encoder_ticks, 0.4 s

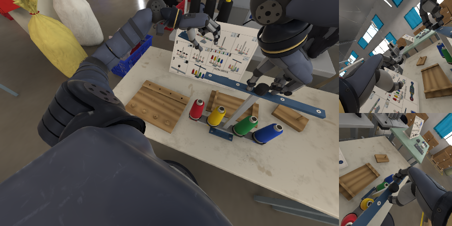R joints 130 1 -104 99 104 -102 140, 438 19 306, 2 1 -100, 62 -78 0, 49, tips 14 15 124, 24 78 125, 7 79 125, -10 40 66, -21 40 59. L joints 31 62 -11 103 114 -54 -41, 546 269 278, 36 -49 -79, -45 65 -61, 44, tips 15 -17 125, 24 -77 125, 6 -76 125, -10 -40 66, -22 -39 60. Torso joints 605. Base. Head 44 60. Camera 98 47 560, 36 35 -87, 70 -72 0
3527,2058,861,3171,3237,890,3639,49,14,15,124,24,78,125,7,79,125,-10,40,66,-21,40,59,2399,2752,1922,3222,3340,1430,1579,44,15,-17,125,24,-77,125,6,-76,125,-10,-40,66,-22,-39,60,605,0,0,2048,2549,2731

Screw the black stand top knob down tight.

3539,2063,872,3159,3245,875,3623,60,15,9,124,24,84,125,7,85,125,-10,40,65,-21,39,59,2399,2753,1923,3223,3340,1430,1579,44,15,-17,125,24,-77,126,6,-76,125,-10,-40,66,-21,-39,60,605,0,0,2048,2548,2731
